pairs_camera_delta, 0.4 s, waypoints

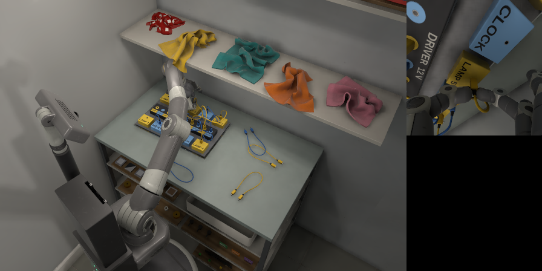R -48 -172 1929, 37 57 73, 2 -79 61, 5, tips 0 -15 158, 30 98 175, 0 13 160, -30 99 175. Base. Camera 1381, 0 -67 -74

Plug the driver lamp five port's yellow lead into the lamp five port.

position x=+2 y=+9 z=+12 rotation rx=-0.6 ry=+0.0 rz=+0.1 grip=-5 thumb thumb_x=+0 thumb_y=+20 thumb_z=-13 index index_x=+0 index_y=-3 index_z=+1 middle middle_x=+0 middle_y=-31 middle_z=-21 ring ring_x=+0 ring_y=+0 ring_z=+0 | base forward=+0 left=+0 turn_left=+0.0
